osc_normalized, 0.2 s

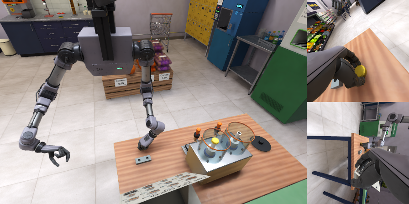R 399 -341 133, 67 38 -64, -50 87 0, 36, tips 15 21 125, 23 72 125, 5 72 126, -11 40 66, -27 38 59. L 287 180 17, 0 1 -100, -29 96 1, 37, tips 15 -20 124, 23 -72 125, 5 -73 125, -11 -40 66, -27 -38 59. Base. Camera 969 100 1038, -75 15 -64, 17 99 3

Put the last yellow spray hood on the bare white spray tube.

[0.000, 0.000, 0.000, 0.000, 0.000, 0.000, 0.25, 0.000, 0.000, 0.000, 0.000, 0.000, 0.000, 0.000, 0.000, 0.000, 0.000, 0.000, 0.000, 0.000, 0.000, 0.000, 0.000, -0.002, -0.003, 0.000, 0.000, 0.000, 0.25, 0.000, 0.015, 0.000, -0.001, -0.021, 0.000, 0.000, 0.019, 0.000, 0.000, 0.000, 0.000, 0.000, 0.000, 0.000, 0.000, 0.000, 0.000]
